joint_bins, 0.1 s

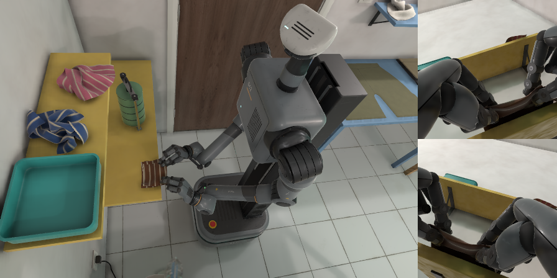R joints -20 2 -30 72 -7 68 1, 421 -35 23, 88 47 -8, 9 0 100, 0, tips 17 34 124, 24 49 125, 6 49 124, -14 43 56. L joints -21 0 -28 73 -8 67 1, 422 44 24, 89 -44 -9, -10 1 -100, 0, tips 16 -35 124, 24 -50 125, 6 -49 124, -14 -43 56. Torso joints 657. Base. Camera 456 503 1026, -21 -53 -82, -97 18 14

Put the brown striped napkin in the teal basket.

124 129 128 138 127 117 131 0 128 128 128 128 128 128 128 128 128 128 128 128 123 128 128 138 127 115 132 0 128 128 128 128 128 128 128 128 128 128 128 128 128 128 128 128
